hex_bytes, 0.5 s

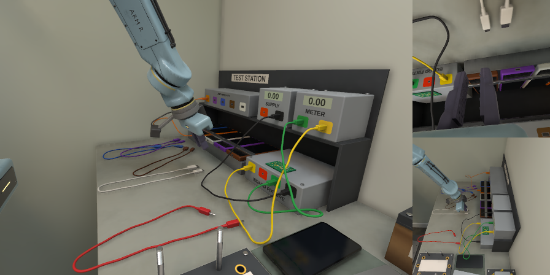R -13 178 554, 37 91 21, -49 0 87, 17. Base. Camera 275, 1 28 96, 100 -2 0

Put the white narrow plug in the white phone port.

9A38EF9B77F28167E5C36800800800
